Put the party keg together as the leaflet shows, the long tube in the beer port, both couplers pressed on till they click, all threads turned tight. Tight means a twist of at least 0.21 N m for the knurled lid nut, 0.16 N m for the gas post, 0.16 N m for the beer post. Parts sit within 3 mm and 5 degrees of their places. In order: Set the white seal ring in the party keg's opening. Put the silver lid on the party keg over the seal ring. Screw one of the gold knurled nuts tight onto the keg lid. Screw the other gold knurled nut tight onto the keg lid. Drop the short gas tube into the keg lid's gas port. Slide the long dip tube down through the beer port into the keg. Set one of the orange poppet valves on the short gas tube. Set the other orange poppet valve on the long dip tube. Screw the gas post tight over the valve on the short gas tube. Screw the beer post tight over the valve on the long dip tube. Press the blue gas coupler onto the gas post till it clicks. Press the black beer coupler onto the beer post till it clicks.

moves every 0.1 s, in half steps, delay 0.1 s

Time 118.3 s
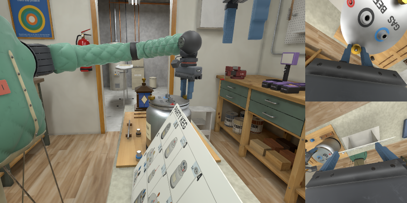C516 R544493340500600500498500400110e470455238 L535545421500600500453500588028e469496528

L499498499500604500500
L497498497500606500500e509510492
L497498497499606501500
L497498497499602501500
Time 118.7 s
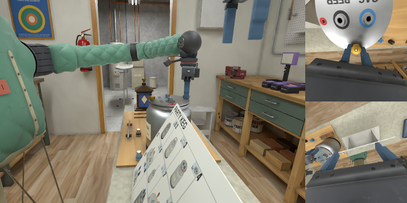C516 R544493340500600500498500400110e470455238 L535545421500600500528500596028e469497528

L499498499500602500500e509512492
L499498499500602500500
L497498497499602501500e507506493
L497498497499602501500
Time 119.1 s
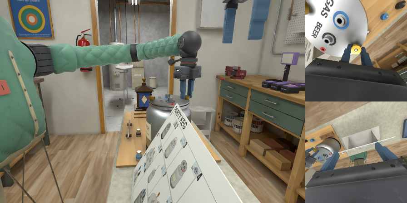C516 R544493340500600500498500400110e470455238 L535545421500600500588500548028e469499528

L497498497500602500500
L497498497500604500500e509512492
L497498497500604500500
L497498497500604500500
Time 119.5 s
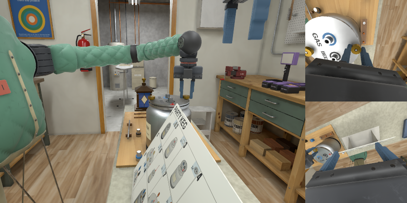C516 R544493340500600500498500400110e470455238 L535545421500600500596500472028e469500528

L497498497500604500500e507508493
L497498497500606500500
L499498499500606500500
L499498499500600500500e507508493
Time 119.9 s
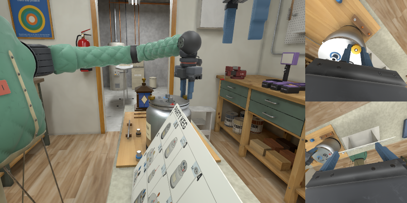C516 R544493340500600500498500400110e470455238 L535545421500600500548500412028e469501528

L497498497500582500500
L497498497500560500500
L497498497500532500500
hold
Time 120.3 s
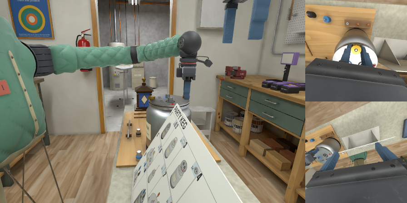C516 R544493340500600500498500400110e470455238 L535545421500600500488500401029e469502528

hold
L499498499500530500500
L499498499500554500500
L497498497500542500500
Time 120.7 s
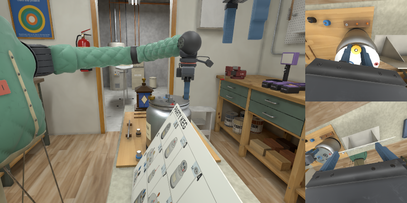C516 R544493340500600500498500400110e470455238 L535545421500600500477500403029e469502528

L496496498500516500500
hold
hold
L497496497500502500510
L497496497500502500508
